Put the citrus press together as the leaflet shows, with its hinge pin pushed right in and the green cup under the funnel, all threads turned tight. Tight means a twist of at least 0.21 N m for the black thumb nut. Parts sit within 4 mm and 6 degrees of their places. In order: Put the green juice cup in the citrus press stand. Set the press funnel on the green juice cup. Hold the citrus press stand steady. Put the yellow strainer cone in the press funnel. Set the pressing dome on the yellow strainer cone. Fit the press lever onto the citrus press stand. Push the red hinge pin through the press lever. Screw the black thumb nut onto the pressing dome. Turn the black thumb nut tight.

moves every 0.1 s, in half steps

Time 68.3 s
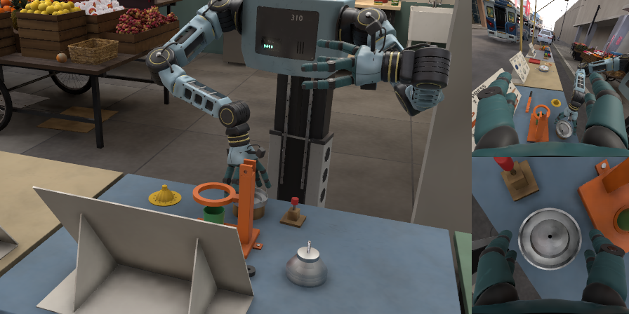C524 R513666563520596480428500430112t518435631i519565631m481565631r481435631e447593624 L543560502407507537535481592112t519566631i519434631m481434631r481566631e615586549

R504520500
hold
hold
hold
hold
Rt500511499i500488500m500488500r500512500
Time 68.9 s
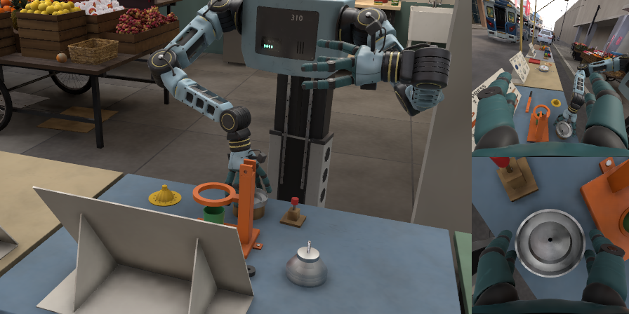C524 R514669562520596479429500430112t518436631i519565631m481565631r481435631e449594624 L543560502407507537535481592112t519566631i519434631m481434631r481566631e615586549

hold
Rt500505500i500496500m500497500r500503500
Rt500505502i500488503m500489503r500511503
Rt500517504i500470503m500470503r500529503
Rt500528502i500454499m500454499r500546499
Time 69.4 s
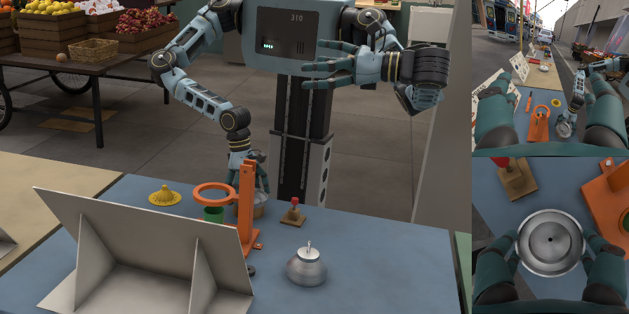C524 R514669562520596479429500430096t519444632i519556632m481555632r481444632e449594624 L543560502407507537535481592112t519566631i519434631m481434631r481566631e615586549

R499490502t500529501i500455498r500546498
R499474502i500455498
R498442504500502500500
R495408506502504501500m500456497
R486386520503508499500
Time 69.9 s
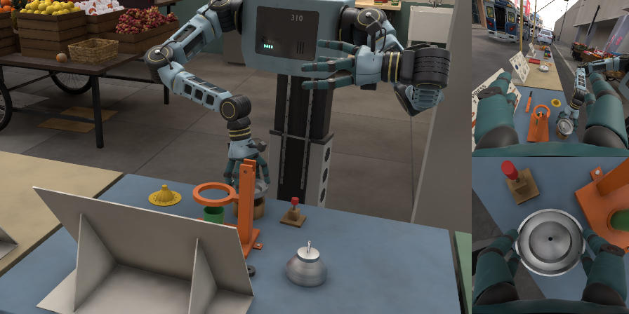C524 R513658562520596479427500431095t519445632i519556632m481555632r481445632e446591623 L543560502407507537535481592112t519566631i519434631m481434631r481566631e615586549

R473378540504510500500
R466388550504510500500
R462404546504508502500
R456422512504508502500
R451436463502510501500
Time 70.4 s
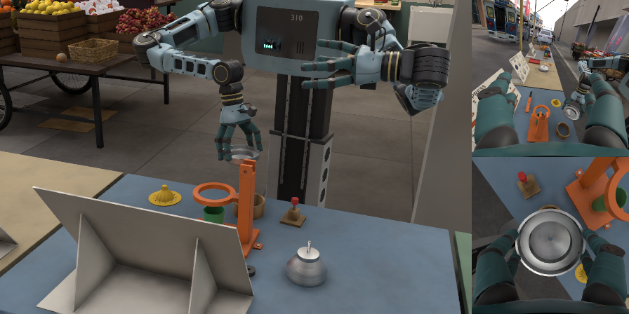C524 R506637569518596480423501436095t519445632i519556632m481555632r481445632e437582628 L543560502407507537535481592112t519566631i519434631m481434631r481566631e615586549

R448448412502510501500
R447460376500510500500
R450472357498512499500
R451486351496512500500
R456502363496512500500
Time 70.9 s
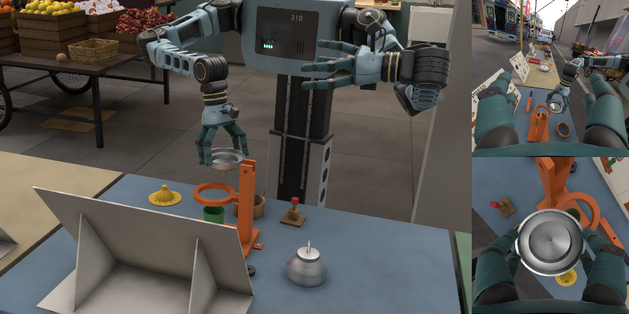C524 R495631541517596479418502443095t520445632i519556632m481555632r481445632e442577619 L543560502407507537535481592112t519566631i519434631m481434631r481566631e615586549

R463518384493510501500
R474534418493508501500
R484544454
R493540483495504502500
R496526498i501454497m501456497r501544497
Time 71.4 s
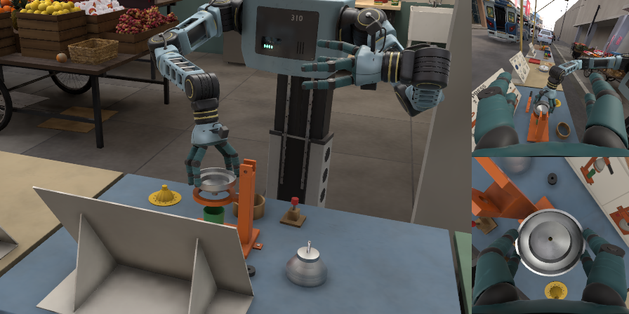C524 R490638527516596476415501447095t520445632i519556632m481555632r481445632e451578611 L543560502407507537535481592112t519566631i519434631m481434631r481566631e615586549

Ri501454497m501456497r501544497
Ri501454497m501456497r501544497
Rt498528501i501454497m501456497r501544497
Ri501454497m501456497r501544497
Ri501454497m501456497r501544497
Ri502454497m502456497r502544497
Ri502454497m502456497r502544497
Ri502454497m502456497r502544497
Ri502454497m502456497r502544497
Ri502454497m502456497r502544497
Ri502454497m502456497r502544497
R500502504502500501500i502454497m502456497r502544497
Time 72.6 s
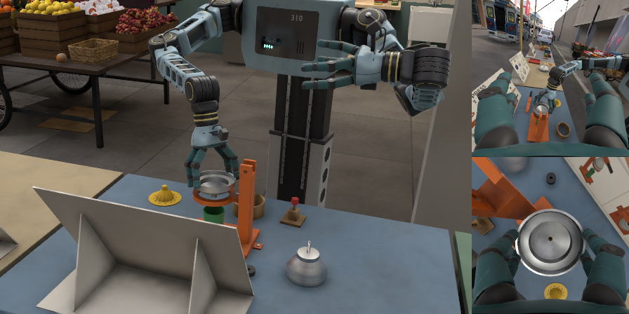C524 R490639527515596475415500447095t519445632i519556632m481555632r481445632e451579611 L543560502407507537535481592112t519566631i519434631m481434631r481566631e615586549

R500506504504500502500i502454497m502456497r502544497
R500512504i502454497m502456497r502544497
R500518504i502454497m502456497r502544497
R500520504502500501500i502454497m502456497r502544497
R500522504i502454497m502456497r502544497
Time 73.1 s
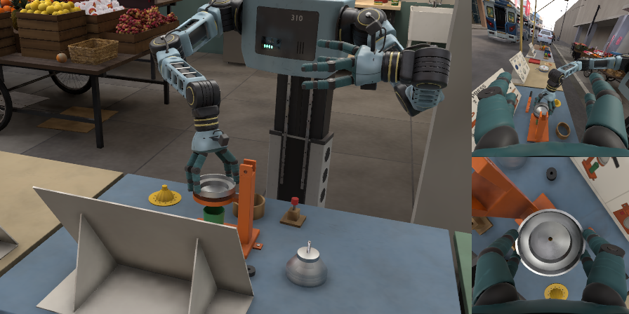C524 R490643527514596477415500447095t519445632i519556632m481555632r481445632e453580611 L543560502407507537535481592112t519566631i519434631m481434631r481566631e615586549

R501518503i502454497m502456497r502544497
R498514504i502454497m502456497r502544497
R498508504i502454497m502456497r502544497
Ri502454497m502456497r502544497
Ri502454497m502456497r502544497
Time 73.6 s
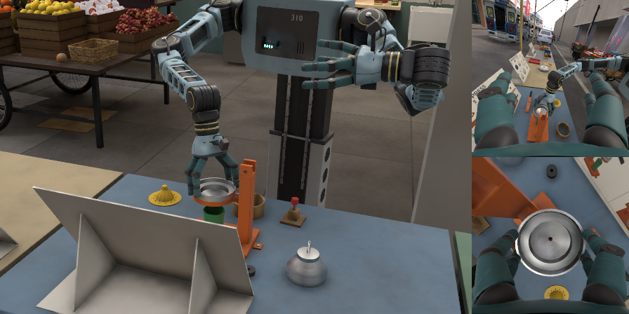C524 R490645527514596477415500447095t519445632i519556632m481555632r481445632e454581610 L543560502407507537535481592112t519566631i519434631m481434631r481566631e615586549

Ri502454497m502456497r502544497
Ri502454497m502456497r502544497
Ri502454497m502456497r502544497
R499498502i502454497m502456497r502544497
Ri502454497m502456497r502544497
Ri502454497m502456497r502544497
Ri502454497m502456497r502544497
Ri503454497m503456497r503544497
Ri503454497m503456497r503544497
Ri503454497m503456497r503544497
Ri503454497m503456497r503544497
Rt499520502i502467501m502469501r502531501
Rt500506501i501491502m501491502r501509502
Rt500499500i500501500m500501500r500499500
Rt500497500i500503500m500503500r500497500
Rt500494500i500505500m500505500r500495500
Rt499493500i500507500m500507500r500493500
Rm500506499
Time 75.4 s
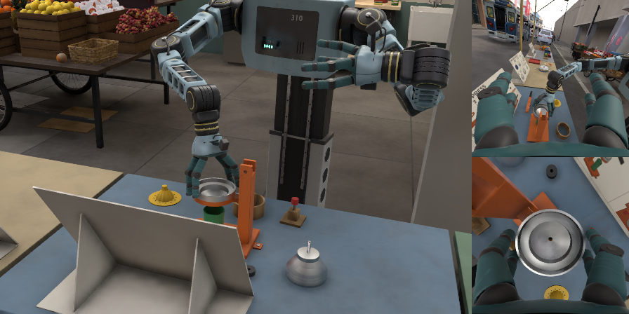C524 R490645527514596477415500447109t519438632i519562632m481562632r481438632e454581610 L543560502407507537535481592112t519566631i519434631m481434631r481566631e615586549

Ri500502499m500503499r500497499
R500494504
R498476504
R498456504i500501500
R498442504i500501500
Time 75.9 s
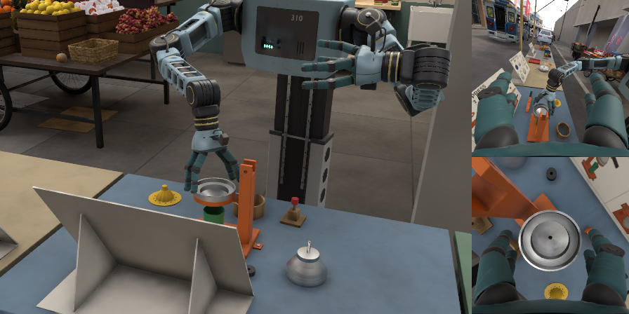C524 R490641527514596477415500447112t518435632i519565631m481564631r481435631e453579610 L543560502407507537535481592112t519566631i519434631m481434631r481566631e615586549

R500442504t500500499
R500458504
Rm500501500
hold
hold
R498498504t500501500i500499500m500499500r500501500
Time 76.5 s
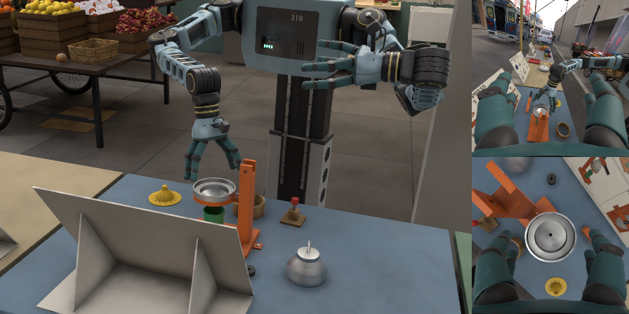C524 R490634527514596477415500447112t518435631i519565631m481565631r481435631e451576610 L543560502407507537535481592112t519566631i519434631m481434631r481566631e615586549

R490494515500506500500t500513500i500488500m500488500r500512500
R480490532500516500500
R462488564501530503500t500512500i500489500m500489500r500511500
R446490592503542504500t500512500i500489499m500490499r500510499
R433504614502550505500t500512500i500489500m500489500r500511500
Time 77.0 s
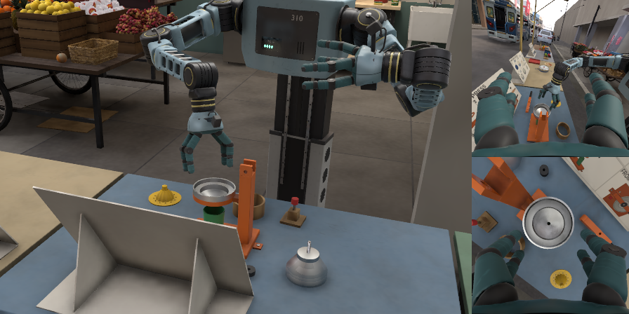C524 R485632536510597476408499460083t518452631i519551631m481551631r481449631e443576617 L543560502407507537535481592112t519566631i519434631m481434631r481566631e615586549

R428520623502554505500t500512500i500489500m500489500r500511500
R427542625500556504500t500505500i500488500m500489500r500512500
R430556624499558502500t500505500i500490500m500490500r500509500
R431562622497558501500t500504500i500495500m500496500r500505500
R433560623496558498500t500501500i500499500m500500499r500501500
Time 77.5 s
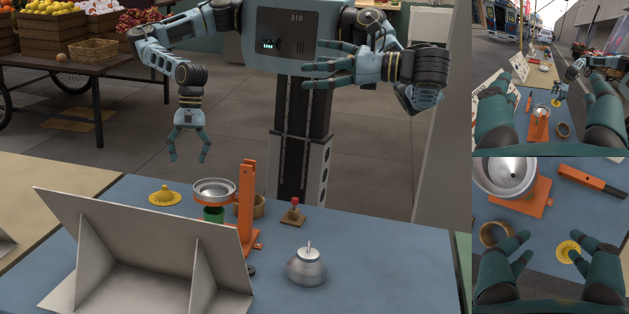C524 R470641561497596473400497500056t518464631i519536631m481537631r481464631e430578640 L543560502407507537535481592112t519566631i519434631m481434631r481566631e615586549

R432558625496558498500t500505499i500492499m500492499r500509499
R436558620495556497500t500501500i500498500m500497500r500502500
R446566601492550498500t500505499i500493499m500492499r500507499
R461572574492542498500t500499500i500502500m500501500r500498500
R478568545495530497500r500497500
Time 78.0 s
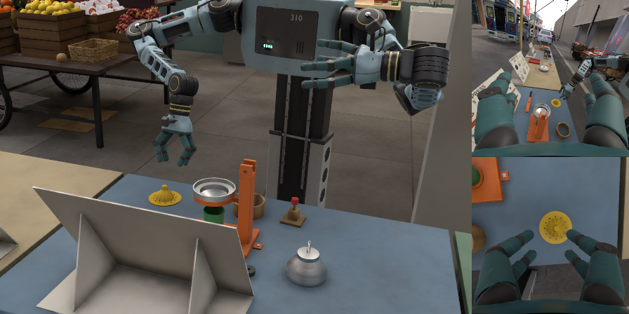C524 R457654584487595471408500539047t518468630i519531631m481532631r481469631e426579662 L542559502407507537535481592112t519566631i519434631m481434631r481566631e615586549

R489556522498518499500
R498536508
Rr500499500
hold
hold
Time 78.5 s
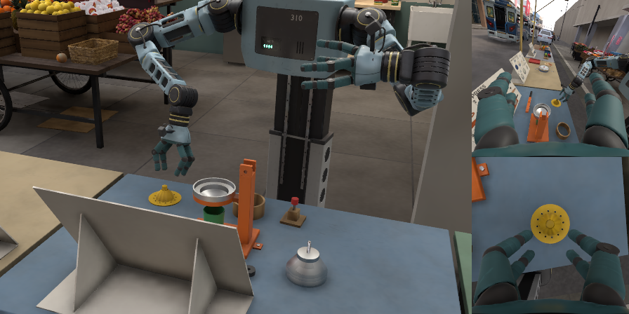C524 R456662587485595471411500546052t518466631i519534631m481534631r481466631e427581663 L542560502407507537535481592112t519566631i519434631m481434631r481566631e615586549

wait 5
R502500501
hold
hold
hold
R498506499t500506500i500494500m500494500r500506500
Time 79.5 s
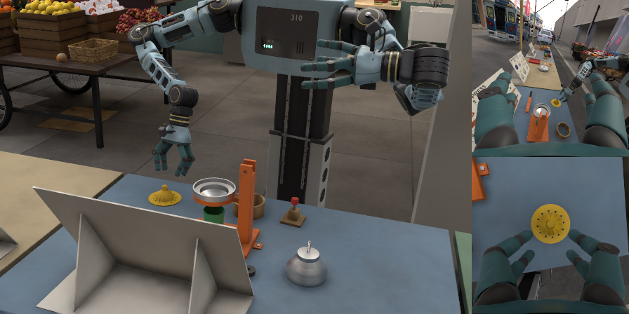C524 R456662586485595471411500546052t518466631i519534631m481534631r481466631e427582663 L542560502407507537535481592112t519566631i519434631m481434631r481566631e615586549

R497516496t500512500i500488500m500488500r500512500
R495532491t500512500i500488500m500488500r500512500
R493544488t500502499i500495499m500495499r500505499
R494548486t500510497i500483495m500483495r500518495
R495544488497500501500t500503500i500494499m500495499r500506499
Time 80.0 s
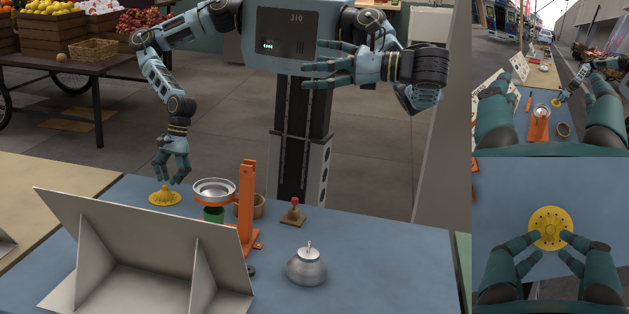C524 R455670584485595471411500546020t518481629i519517629m481517629r481483629e428585660 L542560502407507537535481592112t519566631i519434631m481434631r481566631e615586549

R497532492t500512497i500483494m500483494r500517494
R497518496t500500501i500498501m500498501r500502501
Rt500496502i500507503m500507503r500493503
R499504502t500494503i500511504m500510504
hold
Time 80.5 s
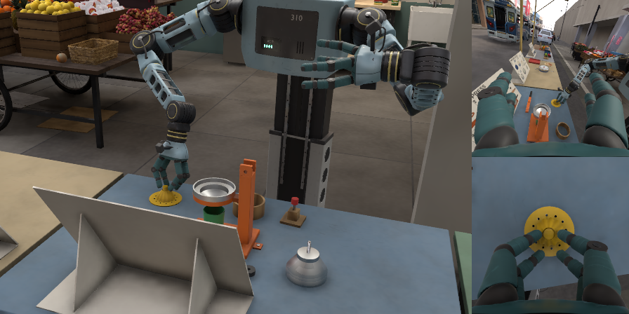C524 R454673583485594470411500546024t518479631i519520631m481518631r481482631e429587659 L543560502407507537535481592112t519566631i519434631m481434631r481566631e615586549

Rt500499500i500503501
hold
Ri500499500
Rt500505500i500494500m500495500r500505500
hold
Rt500505500i500494500m500495500r500506500
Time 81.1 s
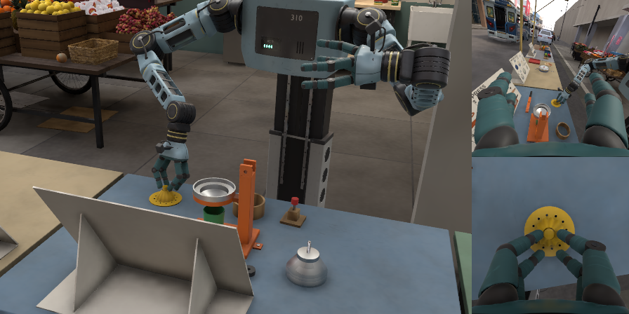C524 R454673583485594470411500546017t518483631i519517631m481516631r481484631e429587659 L543560502407507537535481592112t519566631i519434631m481434631r481566631e615586549

Rt500505500i500494500m500495500r500505500
Rt500505500i500494500m500495500r500505500
Rt500501500i500499500m500495500r500506500
Ri500499499m500495500r500505500
Rt500500499m500495500r500506500
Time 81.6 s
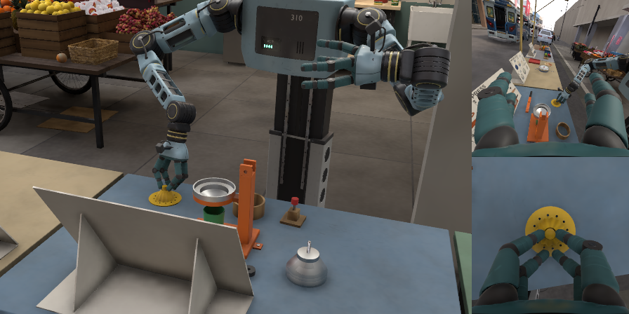C524 R454673583485594470411500546013t518485632i519515632m481509631r481491631e429587659 L543560502407507537535481592112t519566631i519434631m481434631r481566631e615586549

Rm500495500r500505500
Rt500502499i500497499m500499499r500502499
Rt500506498i500492497m500495497r500505497
Rt500509497i500487495m500490495r500510494
R499488502i500487495r500510495
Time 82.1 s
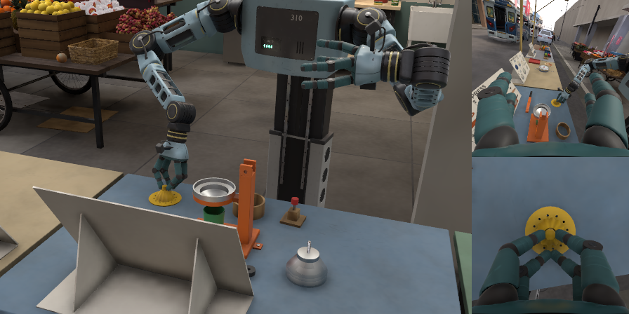C524 R454673583485594470411500546011t518487631i519514631m481506630r481495630e429587659 L542560502407507537535481592112t519566631i519434631m481434631r481566631e615586549

R500472500500498500500
R505442494500494500500
R516408481497490501500
R527382462497484501500
R538372445497482501500e490466462
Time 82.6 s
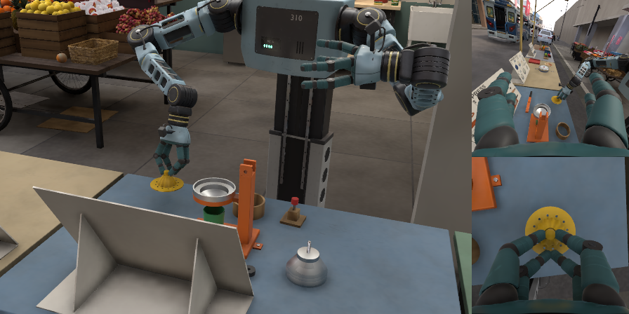C524 R457657578487594468408501540010t518487631i519513631m481506630r481495630e427583659 L542560502407507537535481592112t519566631i519434631m481434631r481566631e615586549

R550372431498480499500
R557380421498480499500
R566390410498480499500
R573404402500480500500
R579418394500478500500
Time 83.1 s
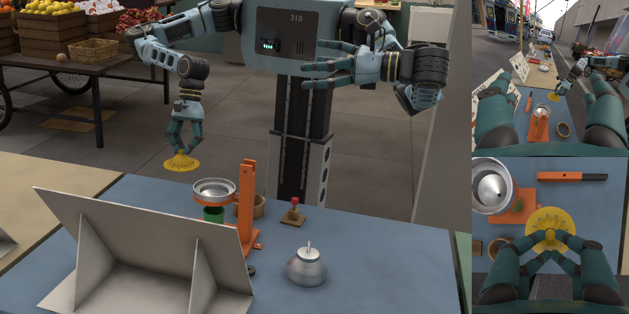C524 R470633560492594466404501526010t518487631i519513631m481506630r481495630e429578643 L542560502407507537535481592112t519566631i519434631m481434631r481566631e615586549

R584434388500478500500
R588450385500480500500
R589464388502480501500
R577486402502482501500
R559514426500484500500
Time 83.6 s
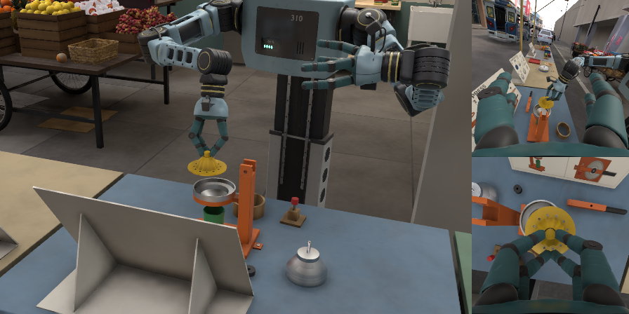C524 R488625536496595468401500512010t518487631i519513631m481506630r481495630e443576617 L543560502407507537535481592112t519566631i519434631m481434631r481566631e615586549

R535536455
R517548479497494501500
R503542495497496501500
R499528502
hold
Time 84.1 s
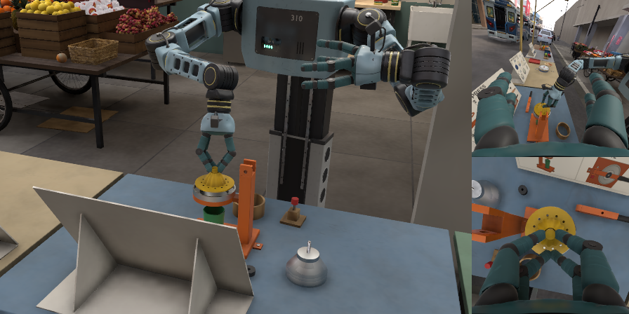C524 R491633531498595468400500507010t518487631i519513631m481506630r481495630e449578612 L543560502407507537535481592112t519566631i519434631m481434631r481566631e615586549

hold
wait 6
R498498504
R497498505
hold
hold
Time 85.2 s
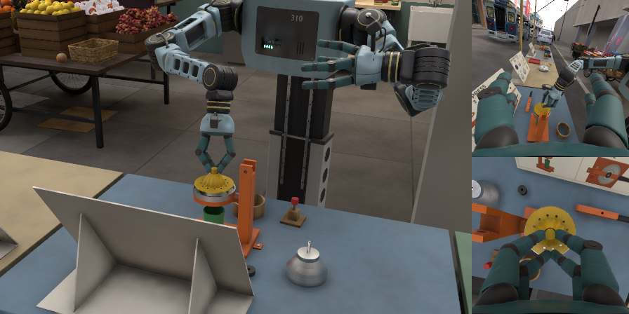C524 R491633531497594467400500507010t518487631i519513631m481506630r481495630e449579613 L543560502407507537535481592112t519566631i519434631m481434631r481566631e615586549

hold
R500500504497500501500
R501504507
R501510507497500501500
R501516507
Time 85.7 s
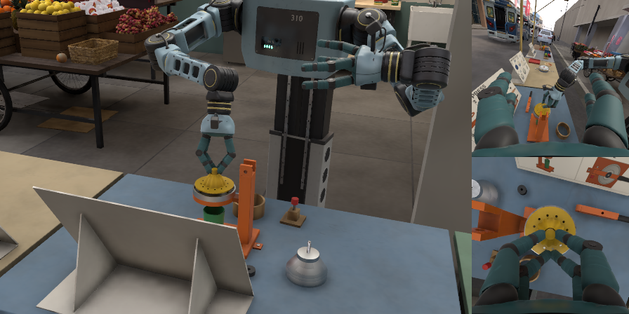C524 R491635532497594466400499507010t518487631i519513631m481506630r481495630e449579613 L543560502407507537535481592112t519566631i519434631m481434631r481566631e615586549

R499518506
R500520504
R498518504
R499514502
hold
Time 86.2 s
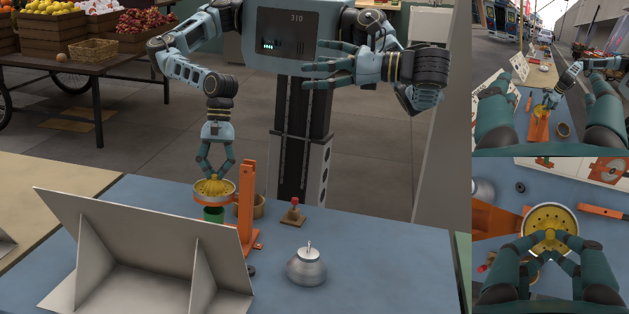C524 R491639532497594466400499507010t518487631i519513631m481506630r481495630e449581614 L543560502407507537535481592112t519566631i519434631m481434631r481566631e615586549

R500502504
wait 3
Rt500503499i500493498m500495498r500505498
Rt500499500i500500501m500499500r500499500
Rt500498500i500502500m500502500r500498500
Rt500496500i500504500m500504500r500496500
R499500502t500492500i500508499m500512500r500488500
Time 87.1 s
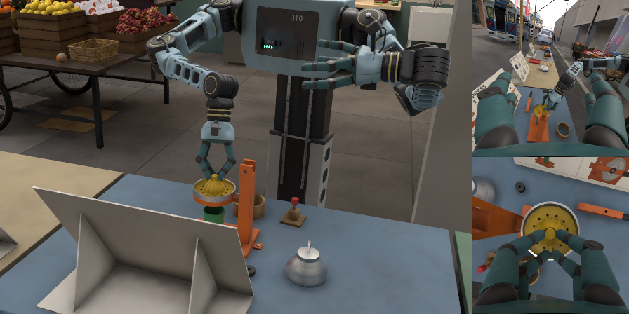C524 R491639532497594466400499507015t519484631i519516632m481508630r481492630e449581614 L543560502407507537535481592112t519566631i519434631m481434631r481566631e615586549

Rm500512500r500488500
Rt500497500i500503499r500490500
Rm500505500
R498490504
R498474504
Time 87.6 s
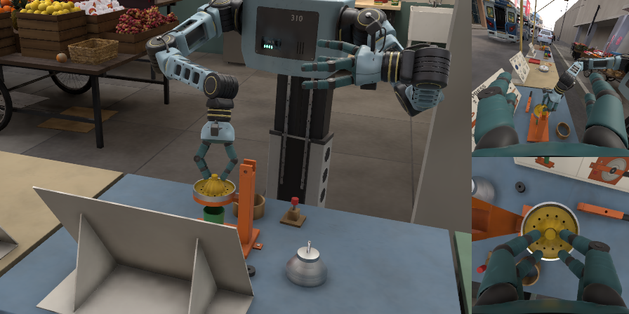C524 R491639532497594466400499507026t519478631i519521631m481520631r481480631e449581614 L543560502407507537535481592112t519566631i519434631m481434631r481566631e615586549

R498446504
R501414503497500501500
R501388503
R501370503497500501500
R498378504
